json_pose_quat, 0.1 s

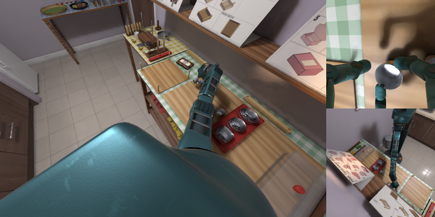R 693 334 54, 22 26 -94, -61 -71 -34, 43, tips 0 -26 150, 28 16 152, -28 16 152. Base. Head 49 59. Camera 75 51 651, 34 39 -85, 75 -66 0
{"arm": {"position": [0.693, 0.334, 0.054], "rotation": [0.163, -0.923, 0.343, -0.061], "gripper": 0.043, "thumb": [0.000, -0.026, 0.150], "index": [0.028, 0.016, 0.152], "middle": [-0.028, 0.016, 0.152]}, "base": [0.000, 0.000, 0.000], "head": [0.852, 1.025]}

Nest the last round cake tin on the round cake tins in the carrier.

{"arm": {"position": [0.691, 0.326, 0.075], "gripper": 0.027, "thumb": [0.000, -0.023, 0.149], "index": [0.015, 0.009, 0.147], "middle": [-0.015, 0.009, 0.147]}, "head": [0.850, 1.025]}
